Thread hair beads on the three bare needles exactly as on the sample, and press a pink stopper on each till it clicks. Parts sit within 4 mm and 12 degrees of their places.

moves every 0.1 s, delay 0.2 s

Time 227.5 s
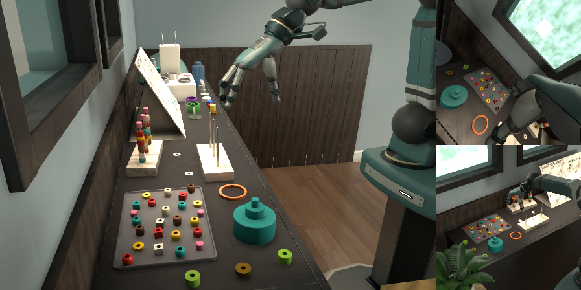C523 R520553433500600500405500469096t515488623i521606624m504606625e631495473

hold
B505500500
B517500500
B528500500
B529500500
B519500500
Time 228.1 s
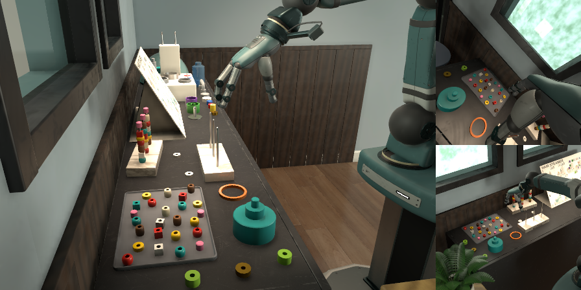C523 R516552432500600500405500469096t515488623i521606624m504606625e628495472

hold
hold
hold
hold
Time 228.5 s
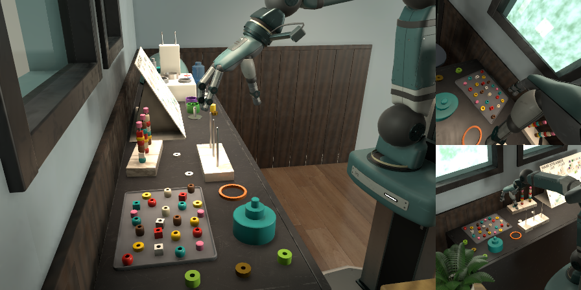C523 R509553430500600500405500469096t515488623i521606624m504606625e619495469

hold
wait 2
Ri499500500m500491500
Ri497500500m500470494
Ri495500500m501448474
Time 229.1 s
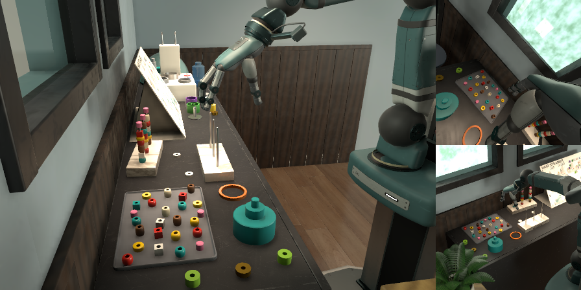C523 R509553430500600500405500469096t515488623i521606624m504606625e620495469

Ri495500500m502450454
Rm502471458
Rm501491476
hold
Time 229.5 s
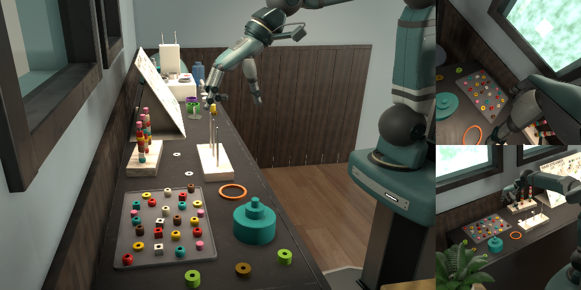C523 R509553430500600500405500469076t515488623i517605624m505552599e620495469

Rm500500498
Rm500500499
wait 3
R492504495t500510502i500484502
R484509490499500500500t500512502i500483502
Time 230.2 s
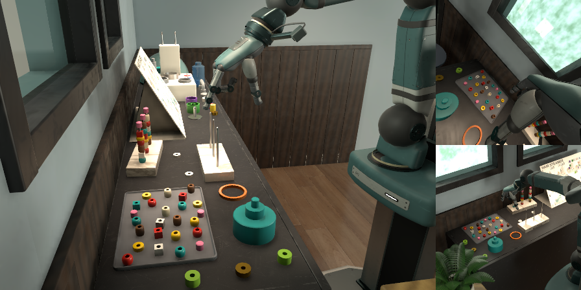C523 R509553430500600500405500469072t515488623i515605624m506544574e620495469

R479511487499501500500t500513501i500486501
R479511486498501500500t500510500i500490500
R479512486t500509500i500490500
R478512486499501500500t500509500i500490500
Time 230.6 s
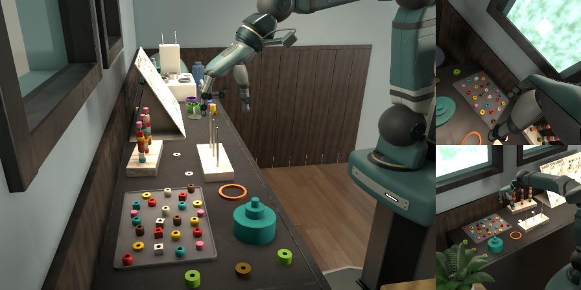C523 R503556426500600499405500470052t515500625i515589626m506544574e613496467

R478512486499501500500t500509500i500489500
R479512486499501500500t500508500i500488500
R479512486498501500500t500508499i500494499
R479511486t500509499i500495499
